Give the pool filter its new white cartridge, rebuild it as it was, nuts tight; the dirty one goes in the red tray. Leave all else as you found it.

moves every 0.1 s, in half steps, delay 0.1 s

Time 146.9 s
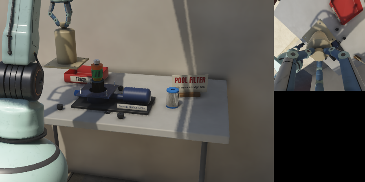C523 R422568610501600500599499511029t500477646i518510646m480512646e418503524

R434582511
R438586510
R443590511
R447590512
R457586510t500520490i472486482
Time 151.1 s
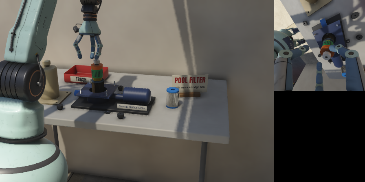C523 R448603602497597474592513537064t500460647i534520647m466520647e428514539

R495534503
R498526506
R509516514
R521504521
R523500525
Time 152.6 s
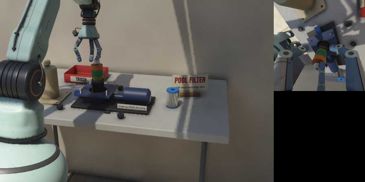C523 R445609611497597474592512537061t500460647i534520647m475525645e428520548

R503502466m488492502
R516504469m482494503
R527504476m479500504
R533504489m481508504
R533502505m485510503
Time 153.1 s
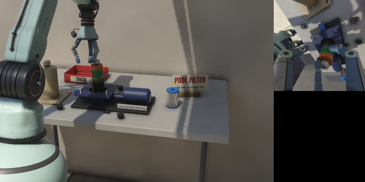C523 R445609605498597474592512537056t500460647i534520647m474509644e428516543

R525502517m491510502
R517500523m498507501
R505500525m506502500
R495500527m508499499
R483500522m507498499
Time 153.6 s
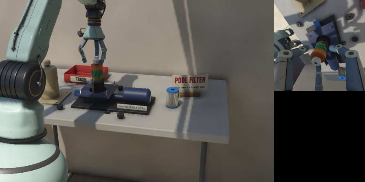C523 R451609609497597474592513537069t500460647i534520647m458522648e431520547

R476500516m509497499
R471500506m510494498
R467500495m510491498
R472500483m508491498
R481500473m502489499
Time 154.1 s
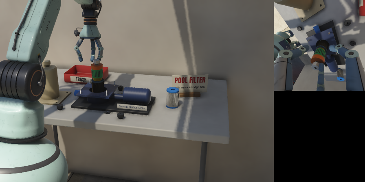C523 R446609612497597474592513537065t500460647i534520647m469527646e428521549

R492500467m496491501
R503502466m490493502
R517504472m487499503
R527502481m486504504
R531502492m486507503
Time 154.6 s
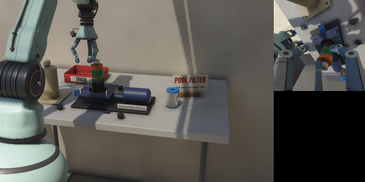C523 R445609605497597474592512537056t500460647i534520647m473510644e428517544

R531502504m488507502
R524502515m493508501
R517500523m498506501
R506500527m503502500
R495500527m506501500
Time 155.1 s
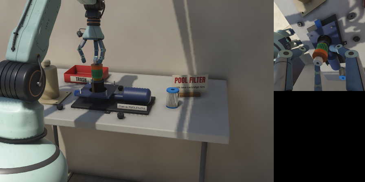C523 R451609607497597474592513536069t500460647i534520647m457518647e430519546

R483500522m508501499
R474500517m511499499
R468500506m513497498
R467500495m513493498
R473500482m510492498
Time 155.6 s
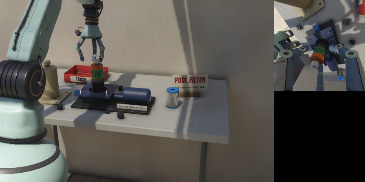C523 R448609612497597474592513537069t500460647i534520647m463528647e429521549

R480500474m505492499
R491500468m499493500
R503502466m493494502
R518504470m487497504
R527504478m482502505
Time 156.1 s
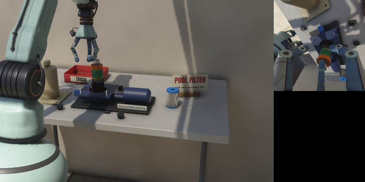C523 R444608607498597474592512538053t500460647i534520647m483517642e427517544

R532504491m480506505
R533504502m481510504
R527504515m487513503
R520502523m493511501
R520500520m501506500
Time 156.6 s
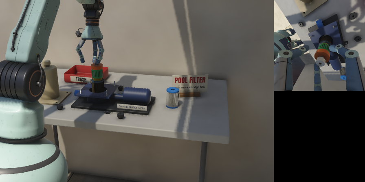C523 R450609606497597474592513536067t500460647i534520647m458516647e430518545

R521500513m507501499
Rm508498499
R503500503m506498499
hold
hold
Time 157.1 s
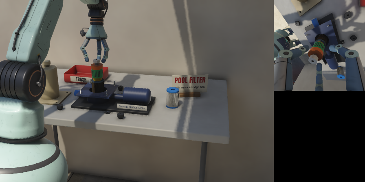C523 R454608609497597474592513537065t500460647i534520647m464520647e432521547

Rm501500500
hold
R497500500
R484502510
R471502517
R467502516
R468500509m501498500
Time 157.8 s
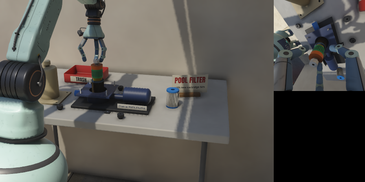C523 R450609612497597474592513537066t500460647i534520647m464523647e430521548

R470500498m502495500
R474500488m503493500
R477500477m500490500
R484500470m497488500
R496502465m491488501
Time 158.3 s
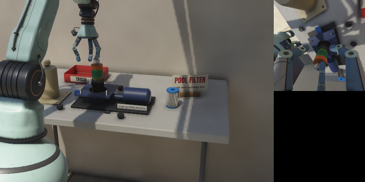C523 R444608611498597475592512538063t500460647i534520647m474527646e428519547

R510504464m486491502
R524506473m484499503
R529504485m486504502
R530502499m490507502
R527500508m499506500
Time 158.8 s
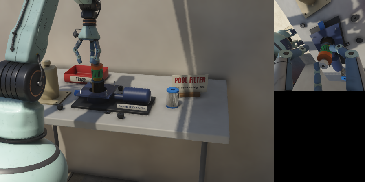C523 R448609604497597474592513537065t500460647i534520647m461514647e428516543

R521500516m504504500
R513500522m506503500
R502500528m506501500
R493500529m507501499
R482500524m510500499
